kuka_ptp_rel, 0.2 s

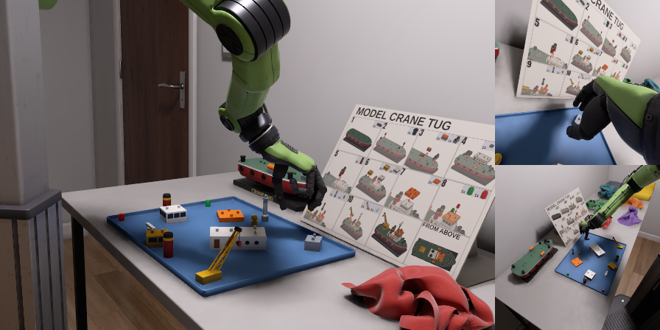R joints -41 50 106 -75 120, 201 -509 83, 2 -7 -100, 2 -100 7, 40, tips 15 19 124, 24 74 125, 6 74 125, -10 40 66. Torso joints 870. Base. Camera -871 -502 397, 97 9 -22, 10 -100 2

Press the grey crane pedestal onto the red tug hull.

PTP_REL {A1 -0.72, A2 0.33, A3 0.18, A4 0.36, A5 0.72}
GRIP(39.8)
SET_base({forward 23.7, left -1.0, turn_left -4.96})
